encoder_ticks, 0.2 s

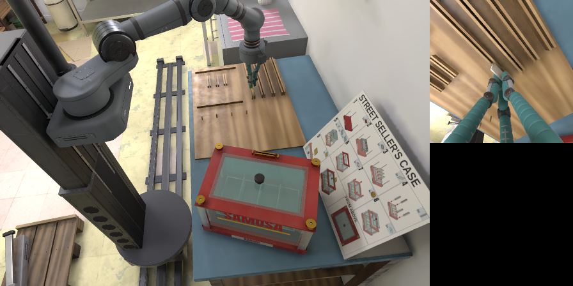R joints -50 26 78 52 -16 59 99, 605 325 66, 0 0 -100, 100 -1 0, 7. Torso joints 880. Base. Camera 441 -647 875, -3 63 -77, 99 -8 -10
1476,2339,2930,2644,1869,2717,3177,7,880,0,0,2048

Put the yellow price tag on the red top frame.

1463,2374,2874,2712,1873,2704,3134,0,880,0,0,2048
